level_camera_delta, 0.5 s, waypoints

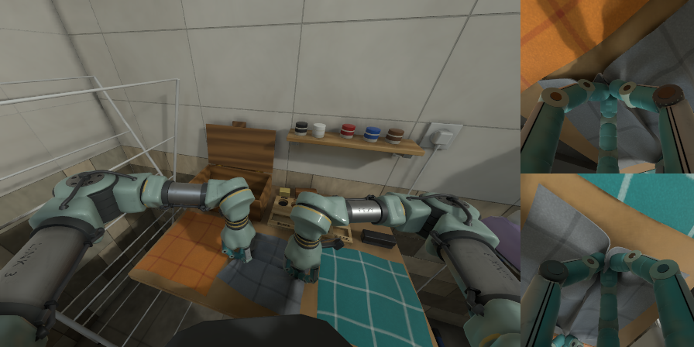R 109 506 258, 0 100 -1, -39 -1 -92, 1, tips 0 -9 146, 9 6 143, -4 5 146. L -62 505 308, -1 100 -1, 39 1 92, 0, tips 0 11 143, 4 -4 142, -7 -2 142. Base. Head -3 33. Camera 532, 0 55 83, 100 0 0

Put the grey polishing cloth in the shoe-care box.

R500484500500500500524t500526483i476485480m529481473 L500484500500500500515t500482489i478513482m524511481 B500500500
